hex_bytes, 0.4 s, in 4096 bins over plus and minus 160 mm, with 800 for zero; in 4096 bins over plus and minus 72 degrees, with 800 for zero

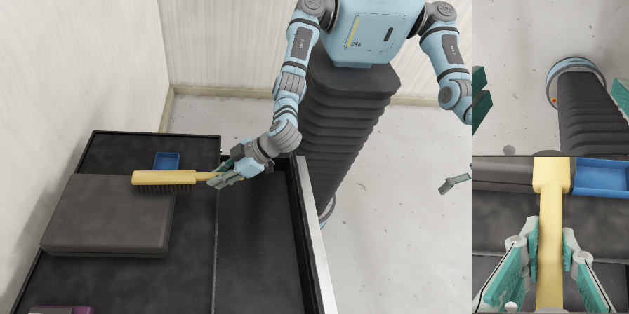R -14 629 452, -66 75 0, -5 -5 100, 21. L 685 640 436, 0 100 0, -100 0 0, 120. Camera 1714, 5 76 64, 100 -6 0

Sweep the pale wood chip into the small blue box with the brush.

70B90175B7107DE901FE7800800800800800800000
